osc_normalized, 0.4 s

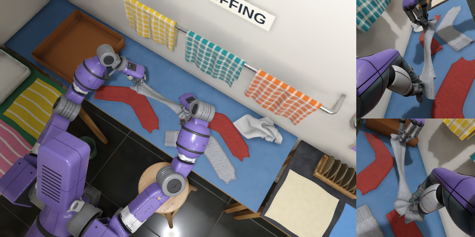R 707 -141 947, 0 0 -100, 50 86 0, 0, tips 14 41 125, 21 53 126, 3 51 126, -13 47 122. L 696 114 947, 0 0 -100, -52 85 0, 0, tips 15 -39 125, 21 -53 126, 6 -51 127, -13 -47 122. Base. Camera 279 -380 2126, 30 19 -93, 57 -82 1

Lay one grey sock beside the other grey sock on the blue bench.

[0.000, 0.000, 0.000, 0.000, 0.000, 0.000, 0.99, 0.000, 0.000, 0.000, 0.000, 0.000, 0.000, 0.000, 0.000, 0.000, 0.000, 0.000, 0.000, 0.000, 0.000, 0.000, 0.000, 0.000, 0.000, 1.00, 0.000, 0.000, 0.000, 0.000, 0.000, 0.000, 0.000, 0.000, 0.000, 0.000, 0.000, 0.000, 0.000, -0.051, 0.000]
